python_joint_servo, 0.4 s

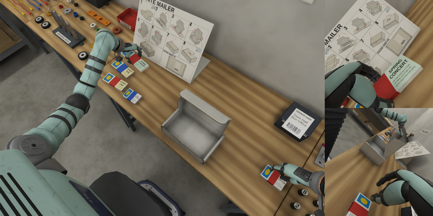R joints 42 60 -22 75 131 -102 -35, 511 -351 958, 0 0 -100, 22 98 0, 8, tips 13 37 105, 18 74 106, 3 42 106. L joints 42 36 14 70 67 -96 9, 605 433 958, 0 0 -100, -98 17 0, 45, tips 13 -9 105, 17 -67 106, 3 -67 105. Torso joints 283. Base. Camera 213 -143 1678, 32 35 -88, 63 -77 -8
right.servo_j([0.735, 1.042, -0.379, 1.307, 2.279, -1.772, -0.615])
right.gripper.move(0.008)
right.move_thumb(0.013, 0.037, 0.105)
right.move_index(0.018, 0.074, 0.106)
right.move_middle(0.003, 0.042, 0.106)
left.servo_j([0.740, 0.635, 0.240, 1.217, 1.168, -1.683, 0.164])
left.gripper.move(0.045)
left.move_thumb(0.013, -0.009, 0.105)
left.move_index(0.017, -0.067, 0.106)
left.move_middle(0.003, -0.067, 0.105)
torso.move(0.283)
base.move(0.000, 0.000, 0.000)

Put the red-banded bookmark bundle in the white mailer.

right.gripper.move(0.005)
right.move_index(0.018, 0.067, 0.105)
left.servo_j([0.740, 0.635, 0.240, 1.218, 1.168, -1.684, 0.165])
left.gripper.move(0.030)
left.move_thumb(0.013, -0.027, 0.103)
left.move_index(0.018, -0.055, 0.103)
left.move_middle(0.004, -0.061, 0.104)
